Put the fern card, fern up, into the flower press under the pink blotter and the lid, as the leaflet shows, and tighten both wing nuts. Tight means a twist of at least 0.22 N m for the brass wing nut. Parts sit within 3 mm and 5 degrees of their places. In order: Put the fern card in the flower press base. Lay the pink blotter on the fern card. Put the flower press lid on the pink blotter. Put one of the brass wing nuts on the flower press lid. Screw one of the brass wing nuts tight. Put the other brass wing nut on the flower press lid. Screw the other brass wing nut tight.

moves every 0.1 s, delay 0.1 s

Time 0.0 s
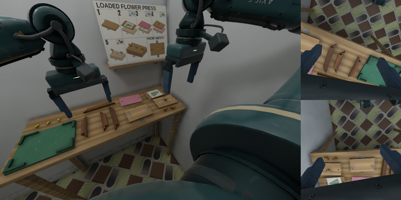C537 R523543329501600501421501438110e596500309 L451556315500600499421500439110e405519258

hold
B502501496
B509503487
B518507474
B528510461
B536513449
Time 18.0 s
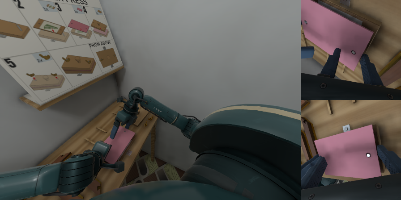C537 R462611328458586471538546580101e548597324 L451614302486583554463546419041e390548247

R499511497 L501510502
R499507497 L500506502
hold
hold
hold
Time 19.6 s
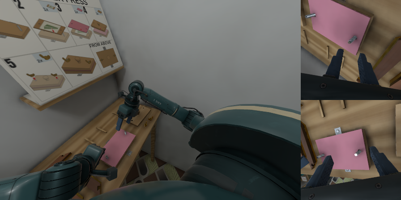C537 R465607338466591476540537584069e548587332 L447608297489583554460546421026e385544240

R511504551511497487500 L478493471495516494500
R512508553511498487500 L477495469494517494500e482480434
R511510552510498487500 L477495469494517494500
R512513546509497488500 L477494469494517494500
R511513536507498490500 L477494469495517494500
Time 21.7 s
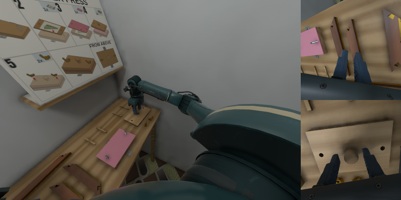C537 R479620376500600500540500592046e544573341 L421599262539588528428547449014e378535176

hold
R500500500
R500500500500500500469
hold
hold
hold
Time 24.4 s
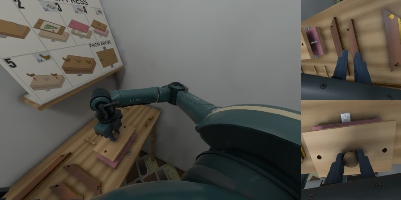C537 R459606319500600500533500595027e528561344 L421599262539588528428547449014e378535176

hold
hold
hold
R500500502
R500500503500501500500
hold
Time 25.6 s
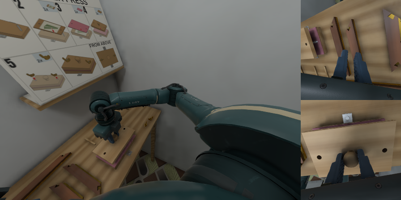C537 R458608318500600500533500594027e527562344 L421599262539588528428547449014e378535176

R500514500
R500515500
R500512500
R500508500
hold
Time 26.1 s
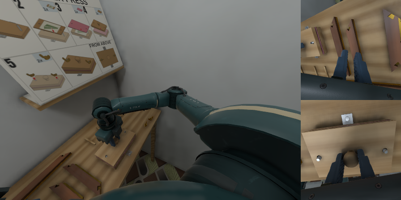C537 R458615318500600500533500594027e528565343 L421599262539588528428547449014e378535176

hold
R500501500501500500512
hold
hold
hold
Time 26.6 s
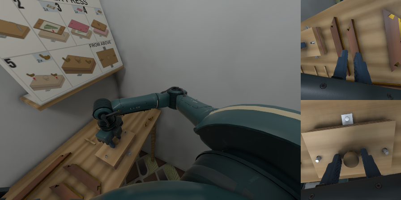C537 R458616318500600500533500594039e528566343 L421599262539588528428547449014e378535176

R500498500500500500513
R500492500
R501485501
R506482505500499500500
R512483512500498500500
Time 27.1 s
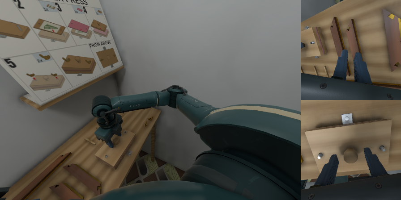C537 R459612319500600500533500594052e528564343 L421599262539588528428547449014e378535176

R522492523500497499500
R530502532500496499500
R535508537499495500500
R536509538499495500500
R535509537500495500500
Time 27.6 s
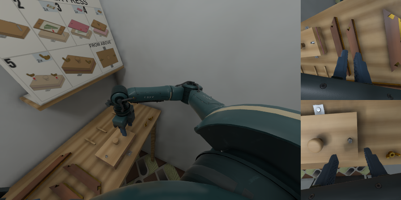C537 R473610333500600500526500596052e543561345 L421599262539588528428547449014e378535176

R535510537500495500500
R532512534500495500500
R528513530500495500500
R519514521500496500500
R512513513500497500500
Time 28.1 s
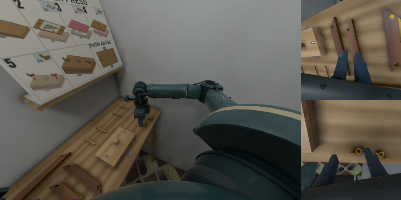C537 R490616351500600500517500599052e562559343 L421599262539588528428547449014e378535176

R506508506
hold
hold
hold
R501505500500495500500
R502510500500491500500
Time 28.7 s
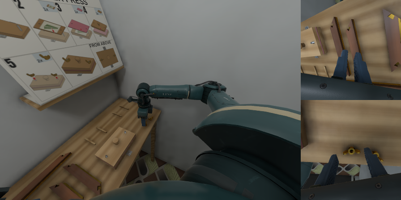C537 R492619354500600500515500599052e565559342 L421599262539588528428547449014e378535176

R502513500500492500500
R501513500500495500500
R500512500500497500500
R500510500
hold
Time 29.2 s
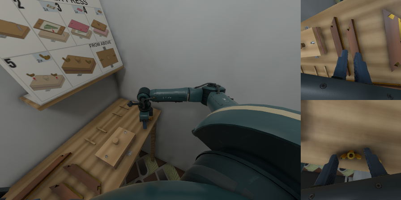C537 R493626354500600500503500600052e565561342 L421599262539588528428547449014e378535176

hold
R500500500
R500500500500500500480
hold
hold
hold
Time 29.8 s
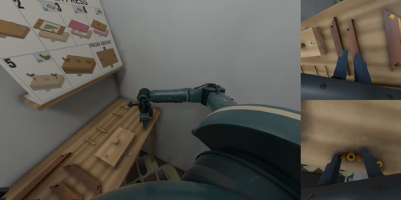C537 R493627354500600500503500600039e565561342 L421599262539588528428547449014e378535176

hold
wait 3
R499490499500499500500
R496480497500498500500
R487470491501494500500
R479467484500490500500
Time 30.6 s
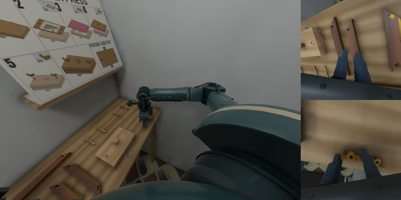C537 R492623353500600500502500600038e565560342 L421599262539588528428547449014e378535176

R469471477500486500500
R463479472500485499500
R460489471500485499500
R461497472500486500500e460500504
R469502477500487501500e467501501
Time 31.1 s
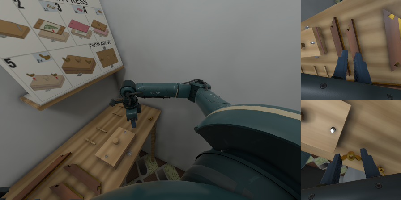C537 R476610341500600500478500598038e549559346 L421599262539588528428547449014e378535176

R479504485500489501500
R490504493500494500500 L500500500
R497502498500498500500
R500500500
hold
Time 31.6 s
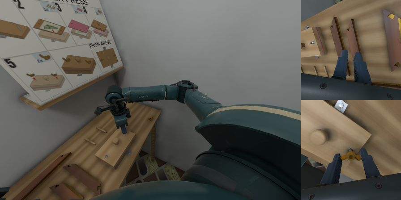C537 R466611334500600500463500593038e538560346 L421599262539588528428547449014e378535176

hold
R500503500
R500506500
R500508500
R500507500
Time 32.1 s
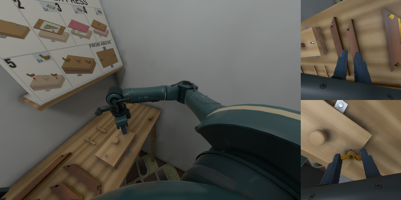C537 R466613334500600500463500593038e539560346 L421599262539588528428547449014e378535176

R500507499
R500506500500503500500
R501506500500518500500
R501505500500534500500
R500501501500543500500
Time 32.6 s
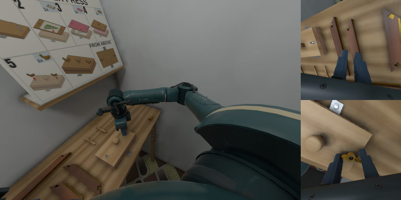C537 R466616334500600500480500598032e539562345 L421599261539588528428547449014e378535176

R499500501500542500500
R499500501500526500500
hold
hold
R500500500500522500518
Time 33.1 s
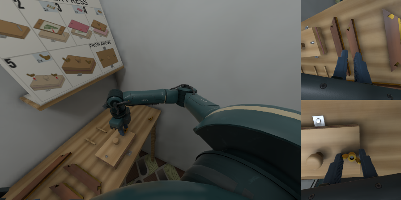C537 R466616334500600500526500596032e538564345 L421599262539588528428547449014e378535176

R499500502500543500500
R496499509500540500500
R496498518500526500500
R508499526500513500500
R523500527
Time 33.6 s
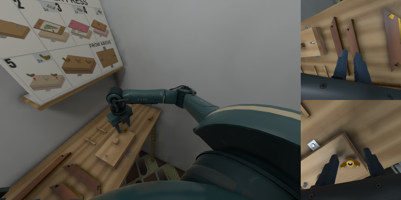C537 R465615339500600500572500569050e538565344 L421599262539588528428547449014e378535176

R527500513
R523500495
R518501483
R514501479
R500501477
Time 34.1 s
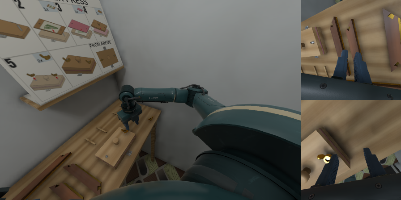C537 R477615340500600500573500568050e550564344 L421599262539588528428548449014e378535176

R484501479
R476501491
R476500505
R480499516
R485499521
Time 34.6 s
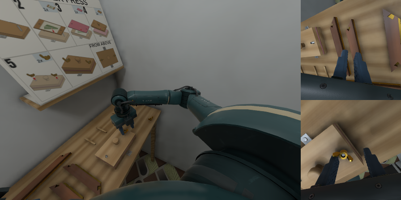C537 R468616336501600500573500569050e542566344 L421599262538588528428547449014e378535176

R501500523
R516500521
R523500509
R523500495
R520501484
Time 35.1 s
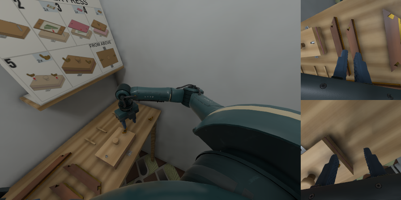C537 R473615344500600500573500568051e545565344 L421599261539588528428547449014e378535176

R515501479
R500501476
R483501479
R476501491
R477500505
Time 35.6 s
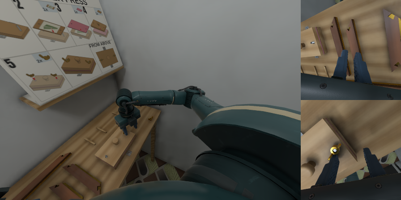C537 R473616334500600500573500568050e547566344 L421599261538588528428547449014e378535176

R480499516
R484499521
R500499523
R516500521
R524500509
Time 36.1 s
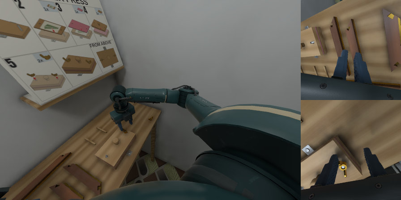C537 R468616343500600500573500569051e540565344 L421599262539588528428548449014e378535176

R523501495
R519501484
R514501479
R500501476
R484501478
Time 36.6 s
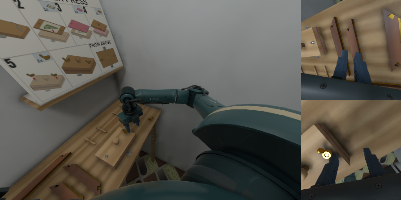C537 R477616338500600500573500568050e550565344 L421599262539588528428547449014e378535176

R477500491
R476500505
R480499516
R485499521
R500499524
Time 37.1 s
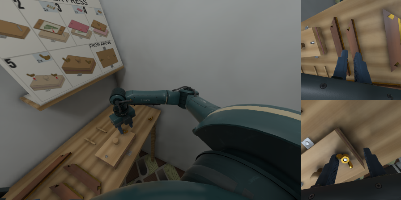C537 R467616338501600500573500569050e541566344 L421599262539588528428547449014e378535176

R516500521
R523500509
R523501495
R519501484
R514501479
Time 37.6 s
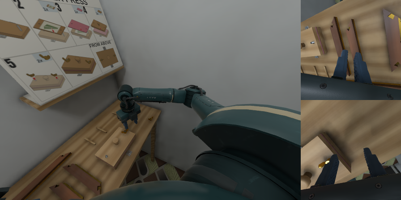C537 R475616342500600500573500568050e548565344 L421599261539588528428547449014e378535176

R500501476
R484501479
R476500491
R476500505
R480499516
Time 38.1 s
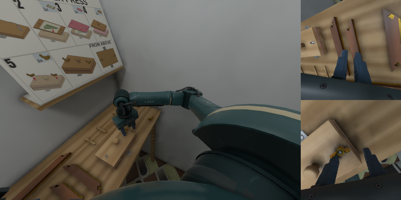C537 R471617335501600500573499568050e544567344 L421599262539588528428547449014e378535176

R484499520
R493499517
R501500509500500501494
R502500494
R499501479501500500483
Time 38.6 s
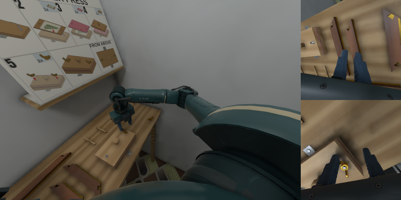C537 R466616341500600500573500568044e540566344 L421599262539588528428547449014e378535176

R498501479
R501501487
R502501495
hold
hold
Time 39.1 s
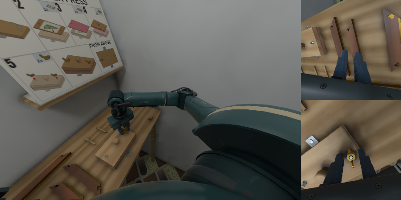C537 R466617334500600501573500569030e539567343 L421599262539588528428547449014e378535176

R500500500500500500479
hold
hold
hold
hold
hold
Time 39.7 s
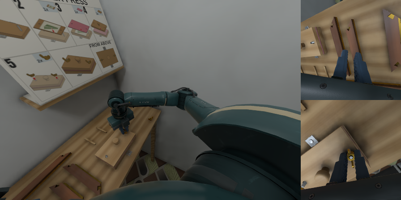C537 R466617334500600501573500569015e539568343 L421599262539588528428547449014e378535176

R500500500500504500494
R500500500499523500500
R499500500499544500500
R499499500500555500500
R499499500500556500500
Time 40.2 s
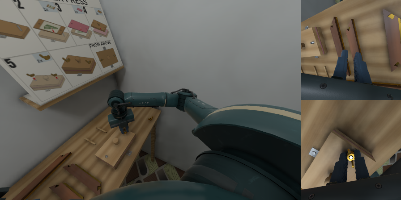C537 R466617334500600500595500532015e539569343 L421599262539588528428547449014e378535176

R499499500500554501500
R498499500500550501500e499505498
R498499500500543501500
R498499500500536500500
R498499500501530500500
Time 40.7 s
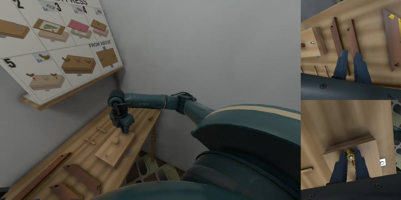C537 R467617334501600499584499446015e539573341 L421599262539588528428547449014e378535176

R498499500501525501500
R497499500500520501500
R497499500500516501500
R497500501500509501500
hold
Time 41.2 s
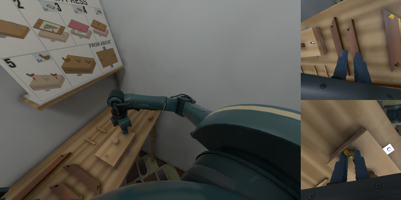C537 R467617334501600500557499418014e538575340 L421599262538588528428547449014e378535176

hold
R500500500500500500500
hold
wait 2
R499500500500500500536
hold
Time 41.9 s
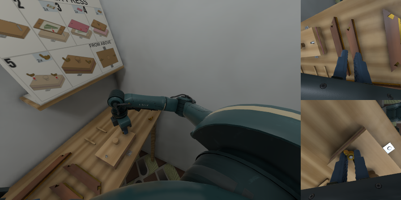C537 R467617334501600499556499417014e538575340 L421599262539588528428547449014e378535176

hold
hold
hold
hold
R500500500500499500500
